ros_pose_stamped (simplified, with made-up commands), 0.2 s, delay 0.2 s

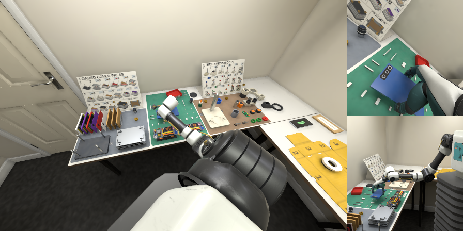R 491 -461 850, -1 -3 -100, 83 -55 1, 74, tips 16 3 124, 23 93 126, 6 93 125, -10 43 56, -22 41 51. Base. Head -47 49. Camera 49 -62 1504, 45 -48 -76, -73 -69 1
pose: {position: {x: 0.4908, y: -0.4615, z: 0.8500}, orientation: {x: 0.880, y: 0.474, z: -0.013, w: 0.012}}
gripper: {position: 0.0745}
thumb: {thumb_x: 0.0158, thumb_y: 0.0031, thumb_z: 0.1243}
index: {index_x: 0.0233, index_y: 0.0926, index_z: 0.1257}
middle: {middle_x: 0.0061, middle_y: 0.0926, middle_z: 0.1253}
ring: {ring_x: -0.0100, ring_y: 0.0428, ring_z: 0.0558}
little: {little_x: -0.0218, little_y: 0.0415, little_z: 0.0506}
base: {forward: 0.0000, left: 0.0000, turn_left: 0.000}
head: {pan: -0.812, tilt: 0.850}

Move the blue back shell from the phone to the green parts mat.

pose: {position: {x: 0.5343, y: -0.5118, z: 0.8253}, orientation: {x: 0.880, y: 0.474, z: -0.012, w: 0.020}}
gripper: {position: 0.0595}
thumb: {thumb_x: 0.0159, thumb_y: 0.0263, thumb_z: 0.1233}
index: {index_x: 0.0234, index_y: 0.0815, index_z: 0.1258}
middle: {middle_x: 0.0060, middle_y: 0.0807, middle_z: 0.1243}
ring: {ring_x: -0.0103, ring_y: 0.0422, ring_z: 0.0561}
little: {little_x: -0.0214, little_y: 0.0415, little_z: 0.0506}
base: {forward: -0.0001, left: -0.0001, turn_left: 0.000}
